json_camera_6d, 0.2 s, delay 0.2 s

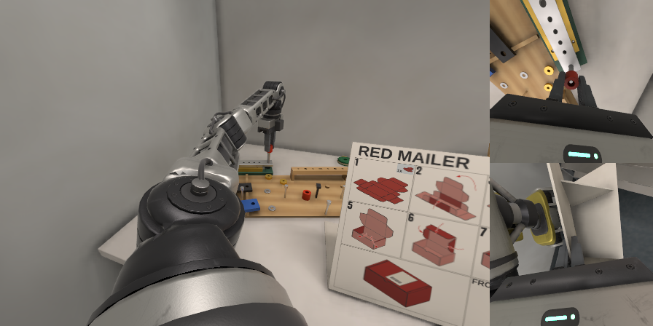R 225 270 -11, -54 62 57, 83 31 45, 3. L 97 -63 722, 1 88 48, 58 -40 71, 24. Base. Head 74 29. Camera 405, 0 -88 -48
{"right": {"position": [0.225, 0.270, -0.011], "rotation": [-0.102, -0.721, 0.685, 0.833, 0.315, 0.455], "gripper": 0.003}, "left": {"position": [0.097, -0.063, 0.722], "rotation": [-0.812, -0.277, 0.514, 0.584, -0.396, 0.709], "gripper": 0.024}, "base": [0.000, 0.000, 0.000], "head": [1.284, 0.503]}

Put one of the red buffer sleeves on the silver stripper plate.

{"right": {"position": [0.225, 0.269, -0.012], "rotation": [-0.100, -0.720, 0.686, 0.830, 0.320, 0.457], "gripper": 0.000}, "left": {"position": [0.097, -0.026, 0.743], "rotation": [-0.811, -0.277, 0.515, 0.584, -0.396, 0.708], "gripper": 0.000}, "base": [0.000, 0.000, 0.000], "head": [1.283, 0.503]}
